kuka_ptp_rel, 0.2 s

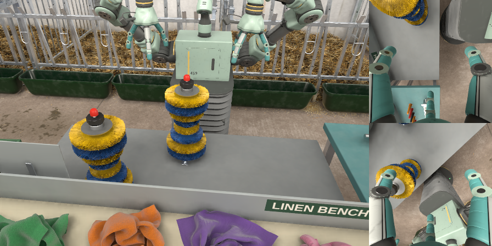R joints 144 32 -102 83 -106 147 -20, 404 -196 443, 0 0 -100, -96 -27 0, 142, tips 0 -82 147, 71 41 146, -71 41 146. L joints 147 36 -104 96 -87 127 -137, 374 169 419, 4 -7 -100, -89 -45 0, 142, tips 0 82 147, 71 -41 146, -71 -41 146. Torso joints 193. Base. Camera 1411 49 807, -82 -9 -57, -11 99 0

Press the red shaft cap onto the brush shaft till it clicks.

END
